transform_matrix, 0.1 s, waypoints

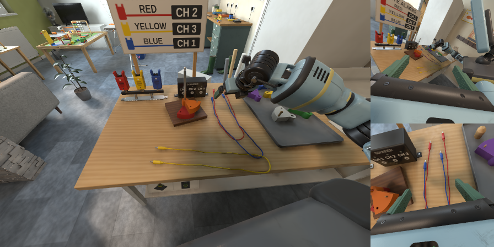R 633 -337 105, 59 -6 -81, -10 -99 0, 110. L 318 323 328, 46 -88 -7, -86 -46 23, 110. Base. Head -15 46. Camera 220 -21 419, 67 -18 -72, -26 -97 0
right matrix: 0.803 -0.101 0.588 0.633 -0.083 -0.995 -0.057 -0.337 0.591 -0.004 -0.807 0.105; gripper: 0.110
left matrix: 0.238 -0.855 0.461 0.318 0.048 -0.463 -0.885 0.323 0.970 0.233 -0.069 0.328; gripper: 0.110
base: 0.000 0.000 0.000
head: -0.264 0.804

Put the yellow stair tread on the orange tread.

right matrix: 0.793 -0.149 0.591 0.647 -0.120 -0.989 -0.088 -0.449 0.598 -0.001 -0.802 0.105
left matrix: 0.238 -0.855 0.461 0.318 0.048 -0.463 -0.885 0.323 0.970 0.233 -0.070 0.328
head: -0.267 0.803
